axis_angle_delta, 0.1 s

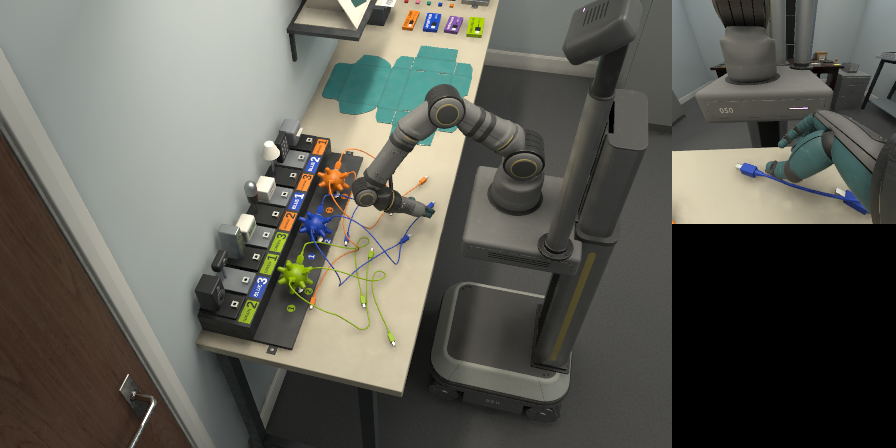R 295 68 49, -28 -64 -71, -92 40 0, 14, tips 12 21 105, 13 58 105, 6 37 63. Base. Camera 105 1312 1491, 23 -60 -77, -96 -27 -7

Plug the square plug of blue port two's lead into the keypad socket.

position: 0.6 -0.6 -0.3; gripper: 1.4; thumb: 0.0 -0.1 0.0; index: 0.0 0.0 0.0; middle: 0.0 0.0 0.0
base: 0.0 0.0 0.0
